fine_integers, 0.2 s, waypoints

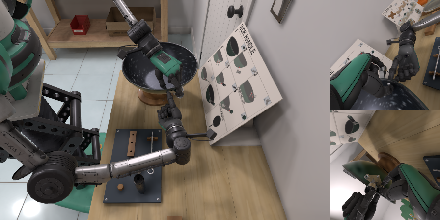R 487 -155 133, 3 90 43, 9 42 -90, 0, tips 16 37 124, 17 56 126, 6 45 63, -10 42 56, -22 42 51. L 498 -154 154, 14 -24 -96, -50 82 -28, 31, tips 15 -15 124, 15 -77 125, 6 -45 63, -10 -43 56, -22 -42 51. Base. Camera 341 -603 646, 17 60 -78, 96 -29 -1
48706,-15548,13330,-11307,-224,-1000,0,1641,3706,12429,1687,5587,12588,639,4487,6261,-1038,4249,5595,-2179,4176,5096,49820,-15396,15438,-8219,29288,-4151,3095,1502,-1490,12427,1521,-7706,12527,609,-4463,6291,-1014,-4326,5592,-2181,-4166,5102,0,0,0

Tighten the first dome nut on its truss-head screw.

48637,-15567,13341,-11258,510,-533,21,2580,6219,11317,2124,3009,11310,637,4490,6253,-1054,4222,5596,-2118,4111,5101,49883,-15321,15309,-8267,29260,-4266,1585,1712,-3271,12187,1689,-6072,12272,610,-4465,6282,-1026,-4355,5569,-2144,-4164,5103,0,3,1
